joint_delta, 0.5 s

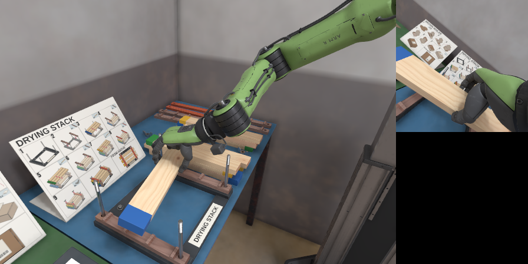R joints -15 56 98 -77 90, 378 -587 212, 4 -28 -96, 30 -91 28, 52, tips 16 12 124, 24 79 125, 6 79 126, -10 43 55. Torso joints 889. Base. Camera 774 -243 609, -73 -47 -50, -55 83 3

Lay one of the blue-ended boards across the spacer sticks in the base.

R545380428468519485t502529495i499486498m500486496r500500500 B500500500
